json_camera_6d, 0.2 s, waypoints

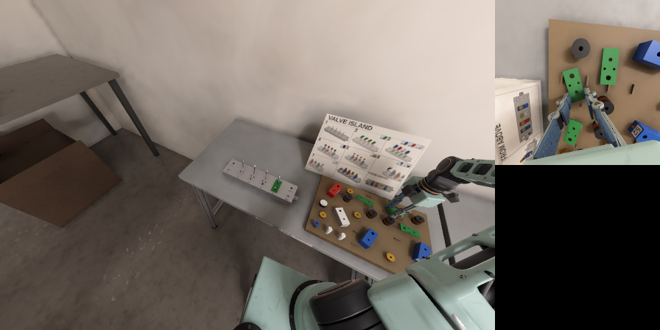R 630 194 715, -2 64 77, -14 76 -64, 31. Base. Head 24 50. Camera 695, 0 -64 -77
{"arm": {"position": [0.630, 0.194, 0.715], "rotation": [0.989, 0.125, -0.073, -0.143, 0.759, -0.636], "gripper": 0.031}, "base": [0.000, 0.000, 0.000], "head": [0.413, 0.874]}

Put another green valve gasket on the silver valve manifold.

{"arm": {"position": [0.630, 0.191, 0.712], "rotation": [0.989, 0.127, -0.073, -0.144, 0.757, -0.637], "gripper": 0.021}, "base": [0.000, 0.000, 0.000], "head": [0.414, 0.874]}
